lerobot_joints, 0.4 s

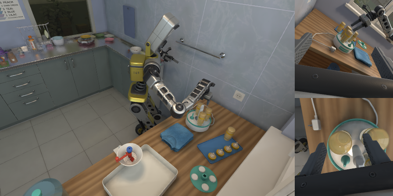R joints 59 50 -55 110 -106 85 1, 467 -178 210, 23 27 -94, 77 -64 1, 67. L joints -20 11 66 131 -60 97 -28, 251 307 305, 62 -78 -7, -70 -60 40, 110. Torso joints 393. Base. Camera 74 -1165 988, -4 78 -62, 100 7 3
{"right_j1.pos": 59.1, "right_j2.pos": 49.9, "right_j3.pos": -54.8, "right_j4.pos": 109.5, "right_j5.pos": -105.9, "right_j6.pos": 85.4, "right_j7.pos": 0.9, "right_grip.pos": 61, "left_j1.pos": -19.7, "left_j2.pos": 11.2, "left_j3.pos": 65.6, "left_j4.pos": 131.4, "left_j5.pos": -60.0, "left_j6.pos": 96.9, "left_j7.pos": -27.5, "left_grip.pos": 100, "t1.pos": 392.7, "forward.pos": 0.0, "left.pos": 0.0, "turn_left.pos": 0.0}

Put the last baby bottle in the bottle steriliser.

{"right_j1.pos": 59.9, "right_j2.pos": 50.4, "right_j3.pos": -53.5, "right_j4.pos": 102.1, "right_j5.pos": -110.8, "right_j6.pos": 83.5, "right_j7.pos": 8.6, "right_grip.pos": 61, "left_j1.pos": -19.7, "left_j2.pos": 11.2, "left_j3.pos": 65.6, "left_j4.pos": 131.3, "left_j5.pos": -60.0, "left_j6.pos": 96.9, "left_j7.pos": -27.5, "left_grip.pos": 100, "t1.pos": 392.7, "forward.pos": -0.1, "left.pos": 0.0, "turn_left.pos": 0.0}
